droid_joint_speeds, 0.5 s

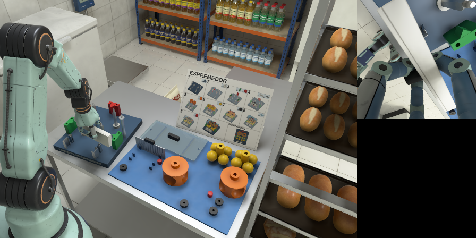R joints -24 17 125 -11 29 90, 348 156 157, 5 -1 -100, 55 -84 4, 0, tips 0 -2 144, 10 7 144, -7 5 143. Torso joints 273. Base. Camera -236 -592 1022, 65 37 -66, 50 -87 1

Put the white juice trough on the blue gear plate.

[-0.37, 0.22, -0.05, -0.22, -0.13, 0.53, 0.89, 0.000, 0.000, 0.000, 0.000, 0.000, 0.000, 0.000, 0.000, 0.000, 0.000, 0.000, 0.000, 0.000]
